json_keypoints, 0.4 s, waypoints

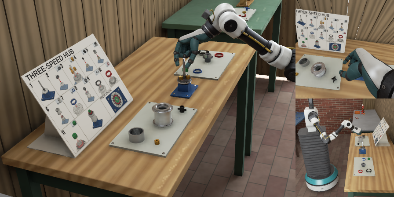R 568 -352 180, 24 44 -87, 89 -45 2, 13, tips 15 27 124, 15 67 125, 6 43 74, -10 40 66, -22 39 60. Base. Camera 428 1012 735, 18 -88 -45, -98 -17 -6
{"arm": {"points": [538.9, -404.3, 283.9, 553.4, -344.3, 179.7, 582.7, -359.2, 180.4], "thumb": [15.2, 27.0, 124.4], "index": [15.2, 66.6, 125.0], "middle": [6.1, 42.9, 74.3], "ring": [-9.8, 40.1, 66.1], "little": [-21.6, 39.4, 59.7]}, "base": [0.0, 0.0, 0.000]}

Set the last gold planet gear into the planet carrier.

{"arm": {"points": [599.4, -260.7, 235.9, 587.2, -210.4, 126.4, 619.9, -212.2, 126.8], "thumb": [15.1, 26.9, 124.4], "index": [15.1, 66.2, 124.9], "middle": [6.0, 43.1, 74.6], "ring": [-9.9, 40.2, 65.9], "little": [-21.4, 39.4, 59.7]}, "base": [-0.1, -0.1, 0.000]}
